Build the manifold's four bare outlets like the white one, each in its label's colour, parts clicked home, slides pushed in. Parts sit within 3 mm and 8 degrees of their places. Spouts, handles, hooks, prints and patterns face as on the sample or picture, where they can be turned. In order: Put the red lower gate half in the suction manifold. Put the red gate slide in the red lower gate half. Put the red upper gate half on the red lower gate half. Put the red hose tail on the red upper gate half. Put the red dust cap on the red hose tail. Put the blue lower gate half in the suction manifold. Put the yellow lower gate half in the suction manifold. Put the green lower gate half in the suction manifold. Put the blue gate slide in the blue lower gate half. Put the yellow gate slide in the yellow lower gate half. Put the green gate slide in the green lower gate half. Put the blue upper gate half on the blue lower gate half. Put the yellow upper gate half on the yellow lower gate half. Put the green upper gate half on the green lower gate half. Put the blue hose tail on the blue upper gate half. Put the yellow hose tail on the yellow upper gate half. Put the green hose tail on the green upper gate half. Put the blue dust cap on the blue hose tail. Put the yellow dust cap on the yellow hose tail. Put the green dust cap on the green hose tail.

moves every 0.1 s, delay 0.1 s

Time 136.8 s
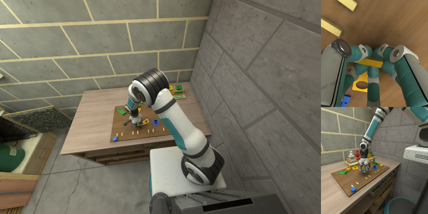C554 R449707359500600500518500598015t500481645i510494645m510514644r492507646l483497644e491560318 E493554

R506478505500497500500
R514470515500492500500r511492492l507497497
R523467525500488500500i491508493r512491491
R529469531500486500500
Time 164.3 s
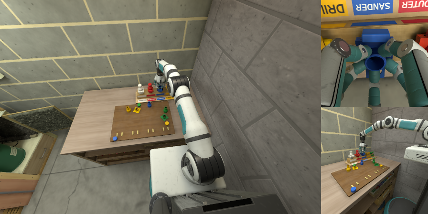C554 R497682449499600501435498576024t500480645i521494645m514516646r488516645l482494645e520591353 E493554

R501498499
hold
R501498499
hold
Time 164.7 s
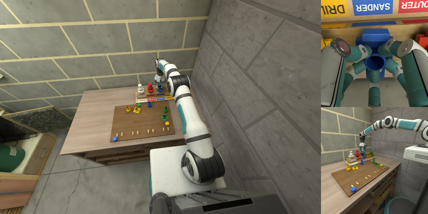C554 R497682447499600500435499576024t500480645i521494645m514516646r488516645l482494645e521590352 E493554

hold
Rt500513493i481506490m487484489r511485490l519506489
Rt500499500i499500500m500499500r500499500l501500500
Ri501500500m501500500r500500499l499500500
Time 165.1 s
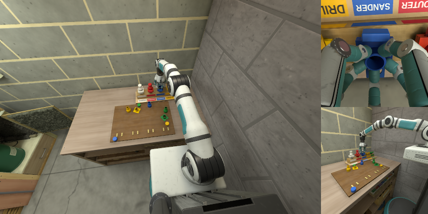C554 R497682447499600500435499576025t500479645i521493646m514516646r488516645l482494646e521589352 E493554

Rr500500499
Rt500500499m500500499r500500499
Ri500500499m500500499l500500499
hold
Rr500500499
R501494498m499500500
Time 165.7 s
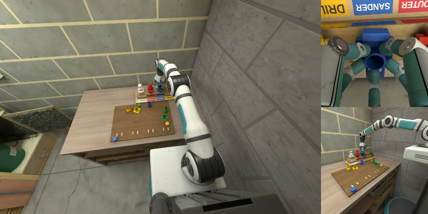C554 R497682447499600500435499576030t500477645i523492646m515518646r487518645l480493646e521589352 E493554

R501486498i499501500
R499475497500501500500r501500500l501501499
R495463494500502500500m500501500r500501501l499500500
R487460486500503500500t500499501i501500500m501502500r499502501l497499500
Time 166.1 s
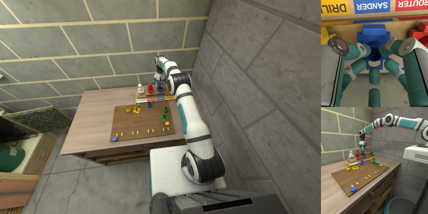C554 R496672446499600501436499577030t500477645i523493646m515518646r487518645l480493645e520583349 E493554

R475466475500505500500t500498501i501499501r498502501l496499501
R467479467499507500500t500498501
R462493464499507500500t500498501i501499501r499501501
R461505463499507500500m500501501
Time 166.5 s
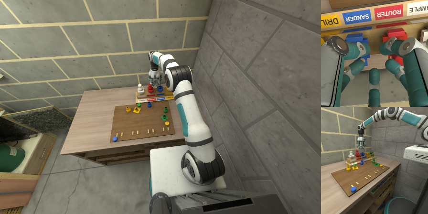C554 R482662434499600500443499582034t500475646i524492646m516520646r485520646l476492646e515569341 E493554

R462511464500507500500
R463515464500507500500
R464519464500507500500
R465522466500507500500
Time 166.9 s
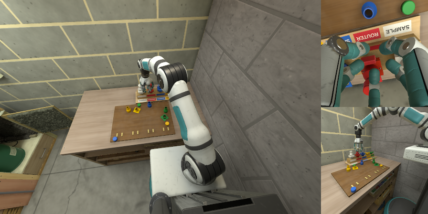C554 R465669418500600501452499588035t500475646i524492647m516521647r485520646l476492646e507564335 E493554

R465524467500507500500
R466528468499507500500
R468531469499506500500
R472531472500506501500
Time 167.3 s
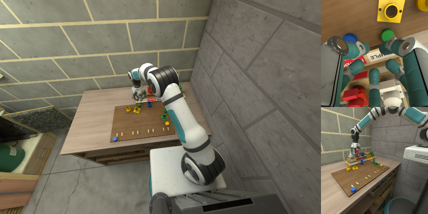C554 R449682404501600500462500592035t500475646i524492647m516521647r485520646l476492646e498567332 E493554

R477531477500505501500
R484526484500503501500
R492520491500502500500
R498511496
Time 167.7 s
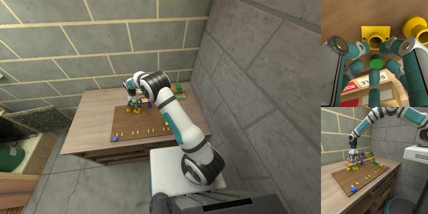C554 R442694397501600500467500595035t500475646i524492647m516521647r485520646l476492646e493572331 E493554

R500504499
hold
hold
hold
R502511499t500497500i503499500m501502499r498503500l497499500
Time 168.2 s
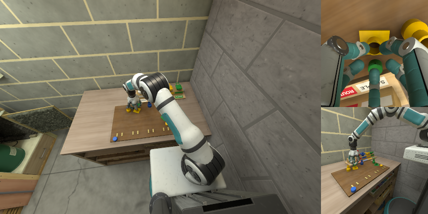C554 R441695397501600500468500595035t500475646i524492647m516521647r485520646l476492646e492573331 E493554

R502523499
R502524499m501502500
R501517499
R501508499
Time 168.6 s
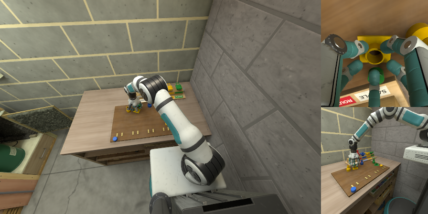C554 R442704397501600500468501595040t500472646i527491647m517522646r483523646l474492646e491579333 E493554

hold
hold
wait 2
Rt500503500i497501500m498497500r502497500l503501500
Rt500505500i495502500m497496500r503496500l504501500
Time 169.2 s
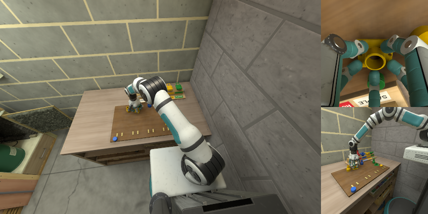C554 R442706397500600500467500595041t500472646i527491647m517523647r483523647l473492646e491579334 E493554

Rm497496500
Rt500505500i495502500m496496500r503496500l504501500
Rt500505500i495502500m496496500r503496500l504501500
Rt500505500i495502500m497495500r503496500l504501500
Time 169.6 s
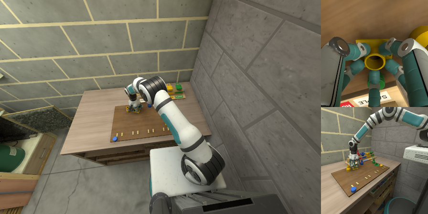C554 R442706397500600500467500595030t500478647i522493647m513519647r486519647l478493646e491579334 E493554

Rt500499499i499500499m500499499r500500499l502501500
Rt500510495i485504492m491487492r510487492l513504493
Rt500520488i472509482m483476481r518477482l526509483
Rt500527483i464512472m478469472r522470473l534511473
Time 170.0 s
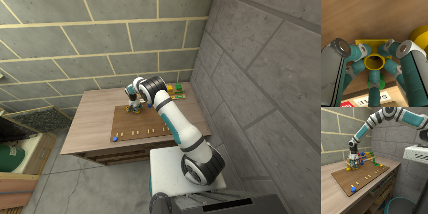C554 R442706397501600500467500595026t500479646i520494647m512517647r487517646l480493646e491579334 E493554

R501495499i465511473l533511475
R501488499
R504478502501499501500m478471473r521472475
R510467505500498500500r522472475
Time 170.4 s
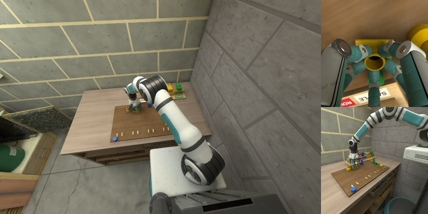C554 R442701397500600500467500594025t500480646i519495646m512516646r487516646l481493645e492576333 E493554

R518461510500497500500
R526462517500496500500
R533466521500495500500
R536470523500494500500
